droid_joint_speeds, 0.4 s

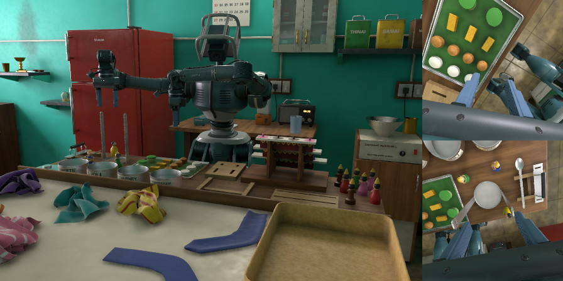R joints 102 66 -78 92 -84 113 -152, 444 -393 272, 0 0 -100, 0 -100 0, 75. L joints 108 -1 -94 93 108 -85 20, 348 -98 187, 0 0 -100, -96 -29 0, 45. Torso joints 328. Base. Camera 1825 597 475, -92 -33 -22, -34 94 1

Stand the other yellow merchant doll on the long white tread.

[0.00, 0.00, 0.00, 0.00, 0.00, 0.00, 0.00, 0.32, 0.00, 0.01, 0.00, 0.01, 0.00, 0.00, 0.00, 0.59, 0.000, 0.000, -0.173, -0.003]
